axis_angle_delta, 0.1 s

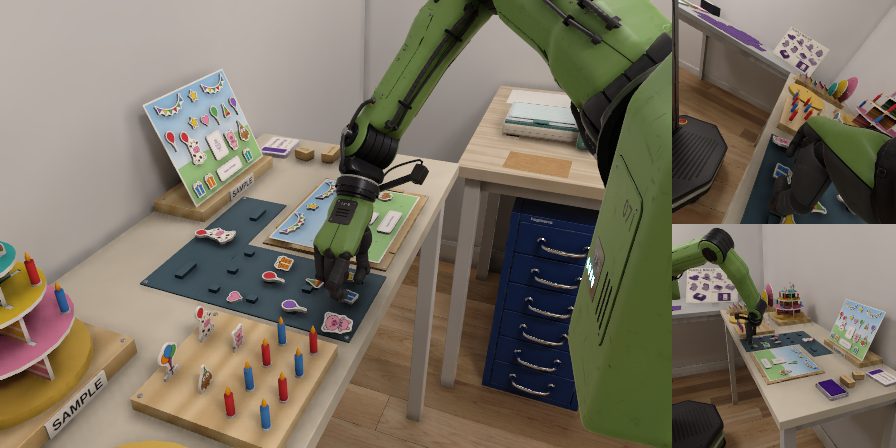R 370 -297 18, -7 11 -99, 26 96 9, 18, tips 17 23 107, 17 70 108, 6 43 74, -10 40 66. Base. Camera 230 346 522, 21 -84 -51, -97 -24 -1

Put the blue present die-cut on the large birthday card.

position: 0.0 0.0 -0.9; rotation: -0.82 -0.54 -0.21 2.4; gripper: 1.9; thumb: 0.0 -0.1 0.0; index: 0.0 0.0 0.0; middle: 0.0 0.0 0.0; ring: 0.0 0.0 0.0
base: 0.0 0.0 0.0
